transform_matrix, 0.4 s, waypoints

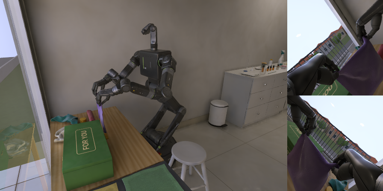R 590 30 958, 41 9 -91, 88 20 42, 0, tips 17 45 121, 22 61 126, 4 53 124, -12 51 122, -27 53 110. L 634 226 966, 33 -26 -91, -72 55 -42, 0, tips 15 -43 123, 22 -56 127, 3 -54 125, -13 -47 122, -28 -49 110. Base. Camera 1001 1274 1419, -53 -77 -35, -82 57 -1
right matrix: -0.216 0.884 0.415 0.590 0.976 0.195 0.092 0.030 0.000 0.425 -0.905 0.958; gripper: 0.000; thumb: 0.017 0.045 0.121; index: 0.022 0.061 0.126; middle: 0.004 0.053 0.124; ring: -0.012 0.051 0.122; little: -0.027 0.053 0.110
left matrix: -0.610 -0.719 0.332 0.634 -0.792 0.552 -0.259 0.226 0.003 -0.421 -0.907 0.966; gripper: 0.000; thumb: 0.015 -0.043 0.123; index: 0.022 -0.056 0.127; middle: 0.003 -0.054 0.125; ring: -0.013 -0.047 0.122; little: -0.028 -0.049 0.110
base: 0.000 0.000 0.000

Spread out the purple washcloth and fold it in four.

right matrix: -0.215 0.892 0.396 0.600 0.977 0.197 0.088 0.026 0.000 0.406 -0.914 0.940; thumb: 0.019 0.066 0.111; index: 0.020 0.041 0.118; middle: 0.004 0.048 0.122; ring: -0.012 0.052 0.122; little: -0.027 0.054 0.110
left matrix: -0.610 -0.724 0.323 0.645 -0.793 0.559 -0.244 0.225 -0.003 -0.405 -0.914 0.953; thumb: 0.019 -0.069 0.110; index: 0.019 -0.035 0.118; middle: 0.005 -0.046 0.122; little: -0.027 -0.049 0.110
